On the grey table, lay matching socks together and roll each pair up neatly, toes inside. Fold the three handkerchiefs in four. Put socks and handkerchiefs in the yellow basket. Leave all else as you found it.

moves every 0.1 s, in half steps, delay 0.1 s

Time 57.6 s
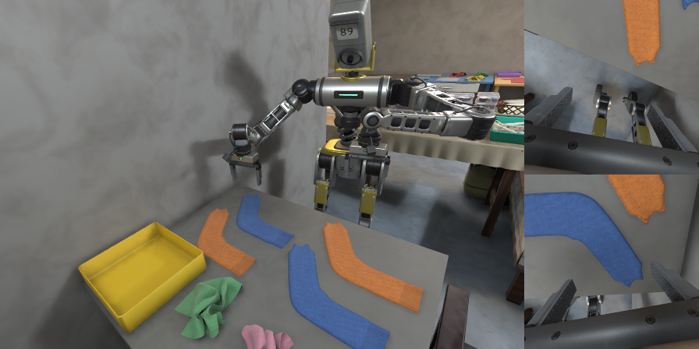C527 R474625482500600500413500549110e487598547 L581611445500600500413500549110e652564433

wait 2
B501500500
B502500499
B503500498
B504500498
B505500498
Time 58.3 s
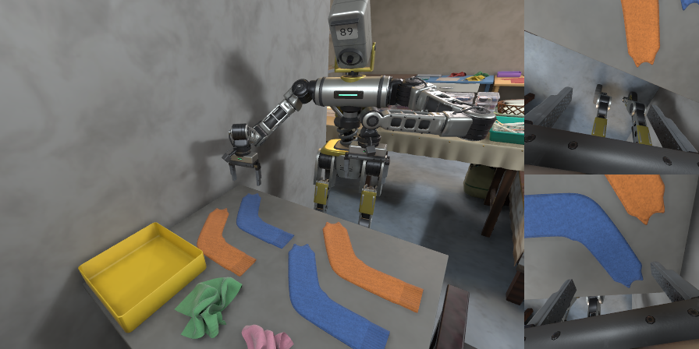C527 R474625481500600500413500549110e487598547 L581611444500600500413500549110e652564432

B506500497
B507500496
B508500496
B508500496
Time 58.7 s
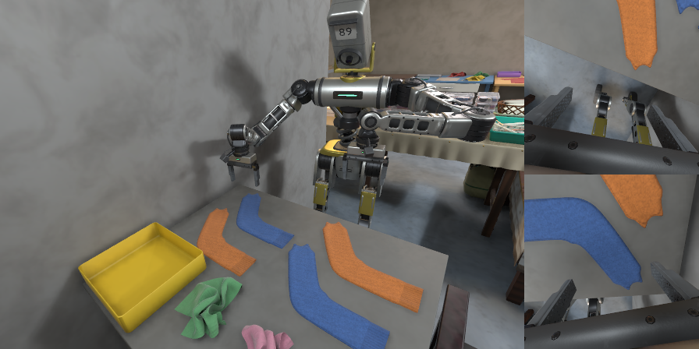C527 R472625480500600500413500550110e486598546 L579611442500600500413500550110e649564429

B508500496
B509500496
B510500495
B511500495
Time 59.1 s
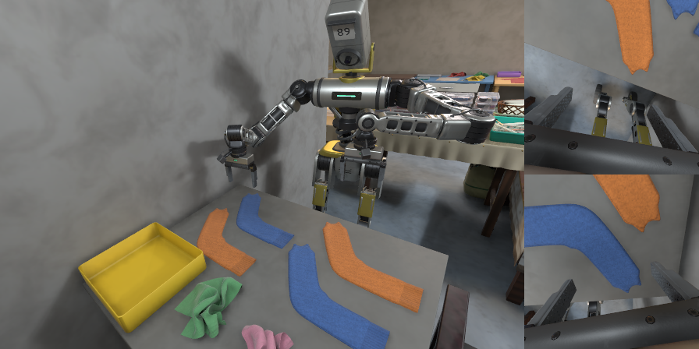C527 R470625479500600500414500551110e484598544 L576611439500600500414500551110e646564426

B511500495
B510500495
B510500495
B511500495
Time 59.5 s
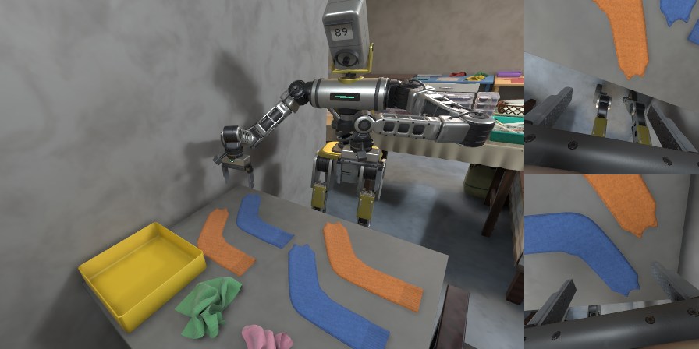C527 R466625477500600500415500552110e482598542 L572611435500600500415500552110e642564421

B511500494
B511500494
B510500495
B510500496
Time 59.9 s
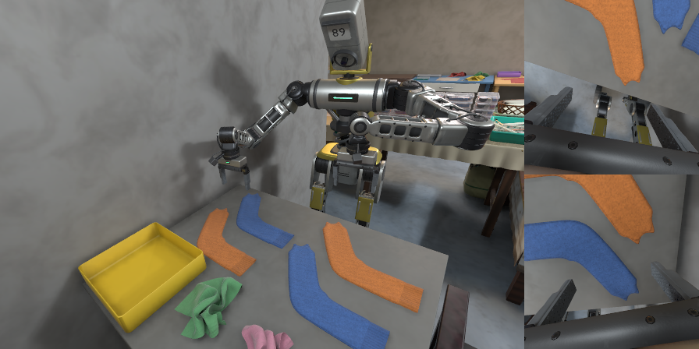C527 R463625475500600500416500554110e479598540 L568611432500600500416500554110e638564416

B509500495
B509500495
B508500496
B508500497
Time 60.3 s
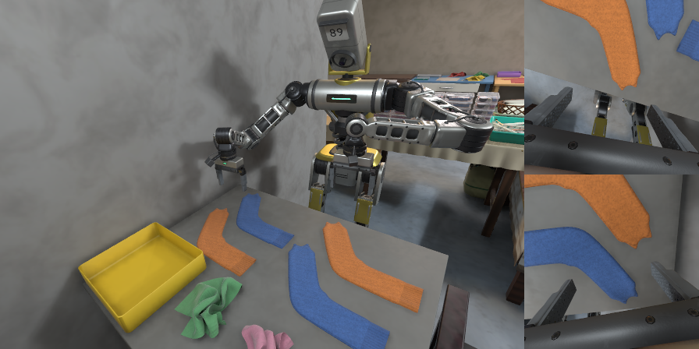C527 R460625473500600500416500555110e477598538 L564611429500600500416500555110e634564412

B507500497
B506500497
B505500497
B504500498
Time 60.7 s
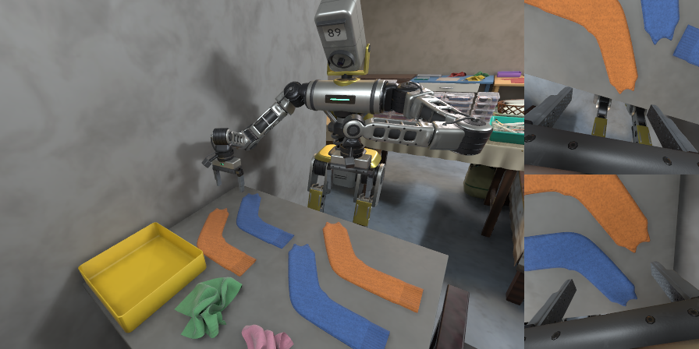C527 R458625472500600500417500555110e476598536 L562611426500600500417500556110e631564409

B504500498
hold
hold
hold
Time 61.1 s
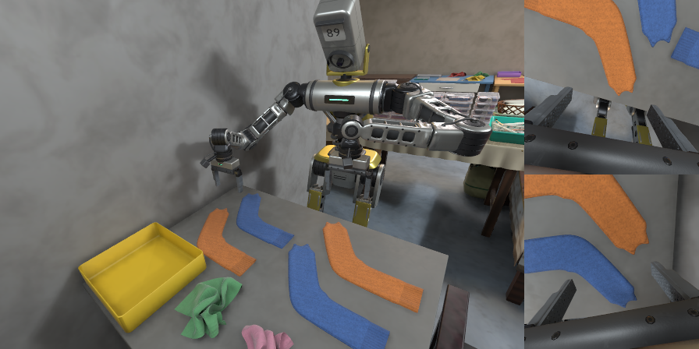C527 R457625471500600500417500556110e475598536 L560611425500600500417500556110e630564408

hold
hold
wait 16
B500500506
B500500518
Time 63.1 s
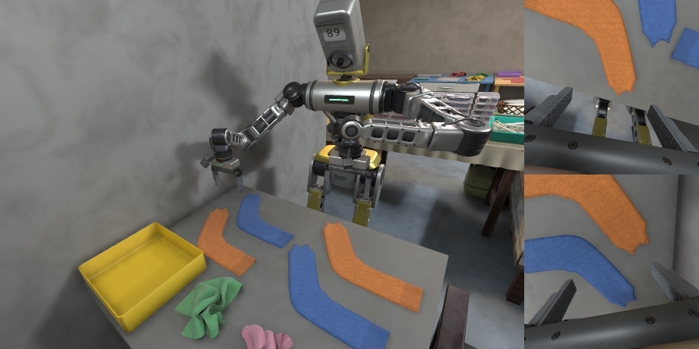C527 R457625471500600500417500556110e475598536 L560611425500600500417500556110e630564408

B500500533
R502500498 L502500498 B500500547
B500500559
R502500498 L502500500 B500500567
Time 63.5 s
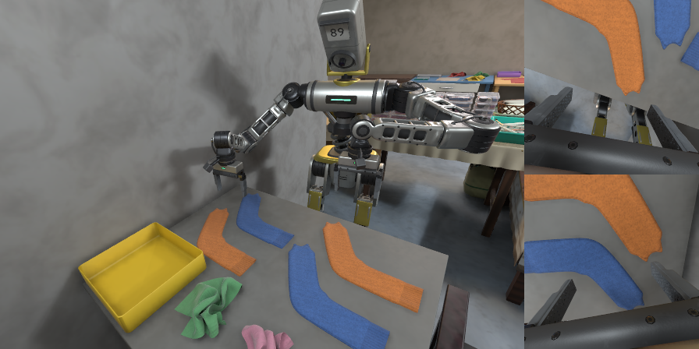C527 R460625463500600500414500550110e474598526 L567611424500600500414500550110e640564412

R500500498 B500500572
R500500498 B500500573
B500500571
B500500565
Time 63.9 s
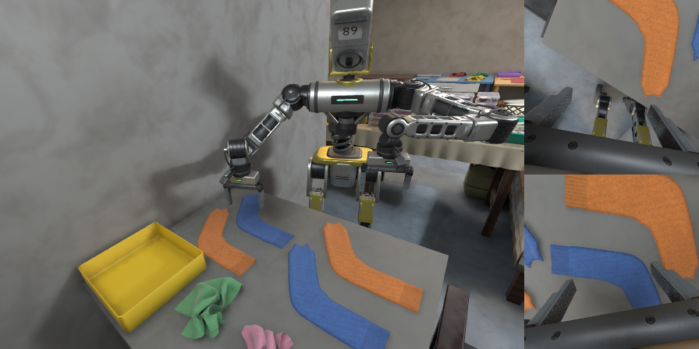C527 R478625435500600500404500529110e476598502 L590611422500600500404500529110e662564426

B500500556
B500500545
R498500502 B500500531
B500500516
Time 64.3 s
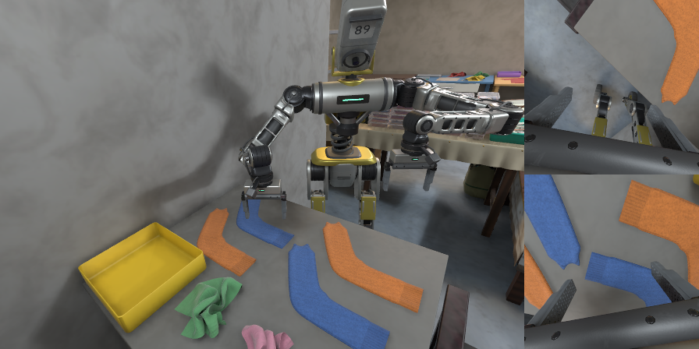C527 R495625418500600500401500512110e482598483 L608611424500600500401500512110e678564440

R496500502 L498500500 B503500504
R498500502 B510500499
B515500499
B511500500
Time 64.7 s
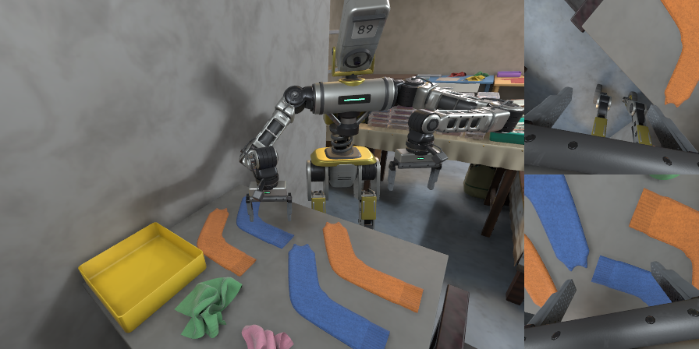C527 R497625414500600500400500509110e482598479 L610611423500600500400500510110e680564441

hold
B500500500
B501500500
B503500500
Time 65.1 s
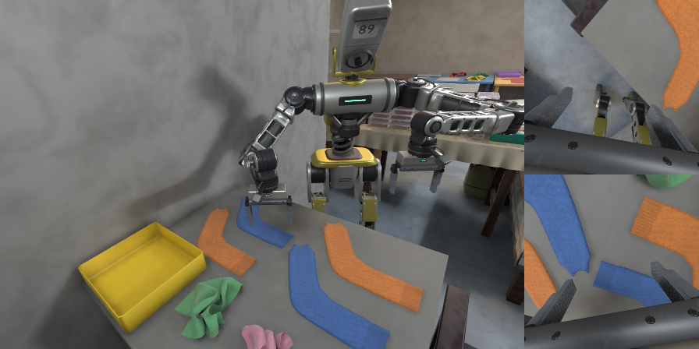C527 R497625411500600500400500509110e482598476 L610611420500600500400500510110e679564438

B504500501
B505500501
B506500500
B507500499
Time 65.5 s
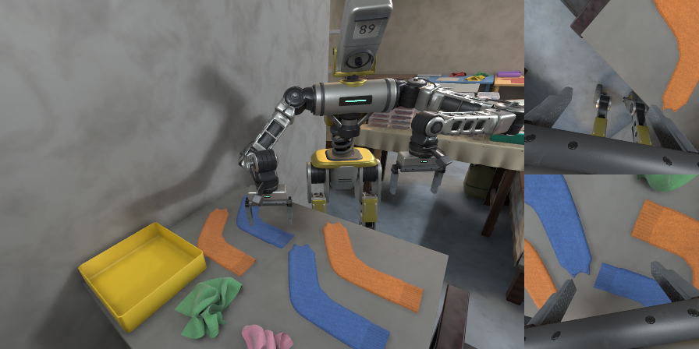C527 R497625410500600500400500509110e482598474 L610611419500600500400500509110e679564437

B507500500
B508500500
L500500500 B509500500
B509500500
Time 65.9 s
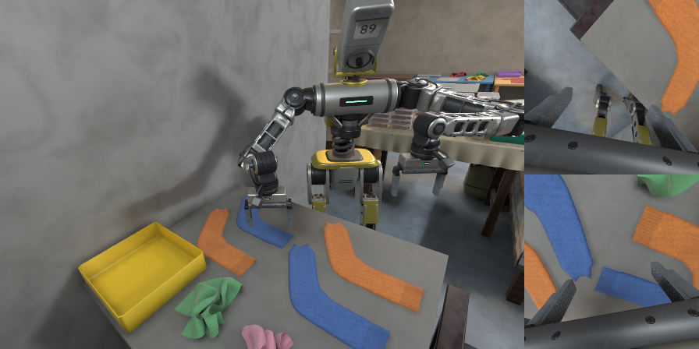C527 R496625406500600500400500509110e482598471 L609611415500600500400500509110e679564433

B509500500
B510500500
B511500500
B511500500
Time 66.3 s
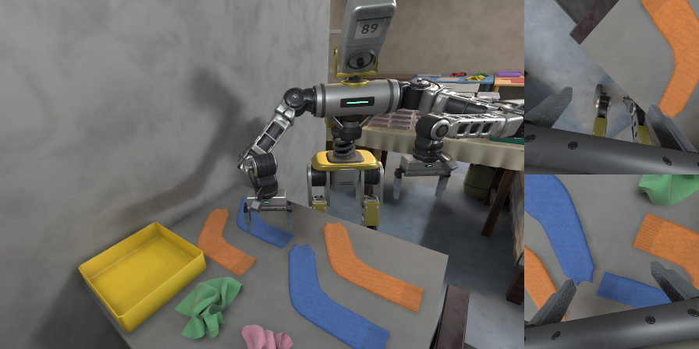C527 R496625402500600500400500509110e481598467 L609611411500600500400500509110e679564429

B510500500
B510500500
B511500500
B511500500
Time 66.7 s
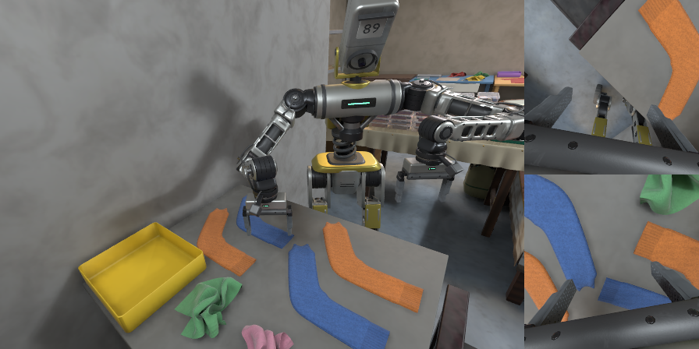C527 R495625398500600500400500509110e481598463 L608611407500600500400500509110e678564425

B511500500
B511500500
B510500500
B509500500
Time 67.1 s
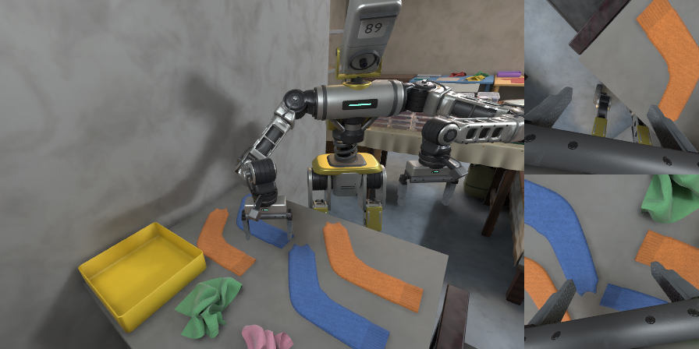C527 R495625393500600500400500509110e480598458 L608611402500600500400500509110e678564420

B509500500
B509500500
B508500500
B507500500
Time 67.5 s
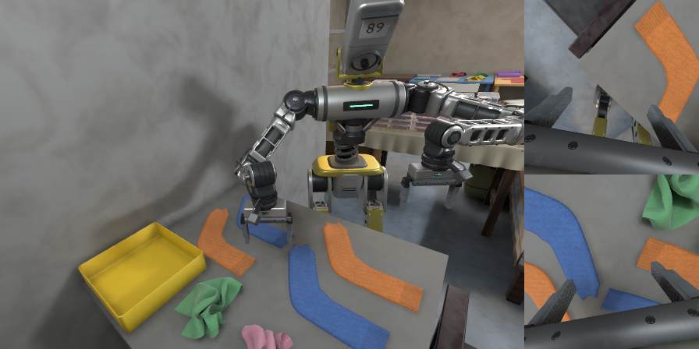C527 R495625389500600500400500509110e480598454 L608611398500600500400500509110e677564416

B507500500
B506500500
B505500500
B504500500
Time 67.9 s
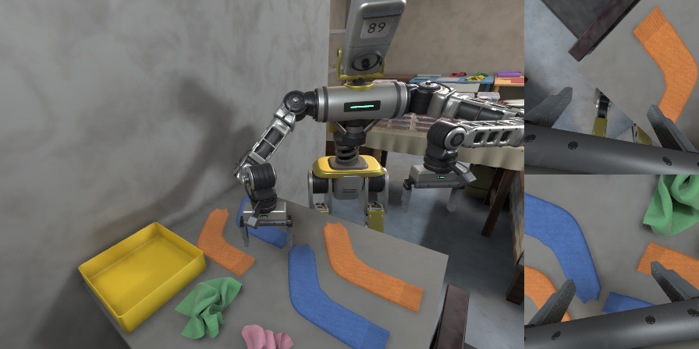C527 R494625386500600500400500509110e480598451 L607611395500600500400500509110e677564413

B503500500
B502500500
hold
hold
